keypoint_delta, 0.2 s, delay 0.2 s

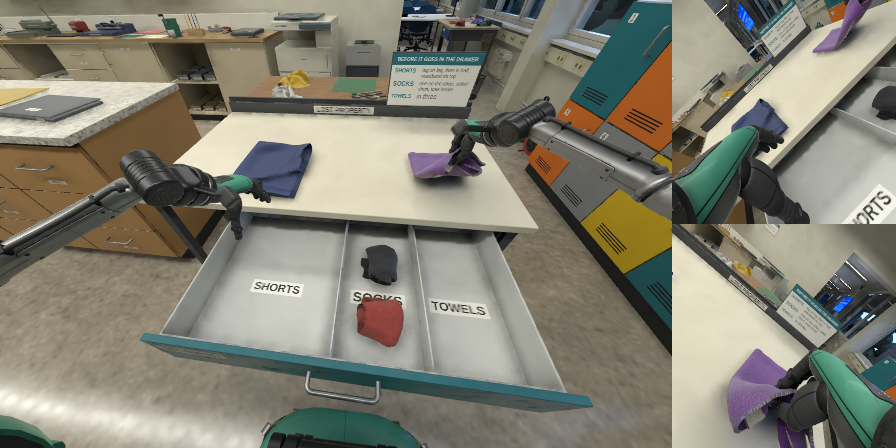R 326 332 568, 0 95 30, 1 -30 95, 7, tips 15 30 124, 22 52 126, 4 52 125, -12 47 121, -28 88 110. L -201 362 371, 4 99 10, -34 11 -93, 96, tips 15 11 123, 21 -105 125, 4 -104 125, -12 -105 122, -28 -100 105. Base. Head 6 36. Camera 1232, -1 73 68, 100 2 0

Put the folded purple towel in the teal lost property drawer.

R502480481502499503503504490t504539482i496475488m500490495r501497499l500501500 L500500500t500500500i500500500m500499500r500500500l499497498 E499500
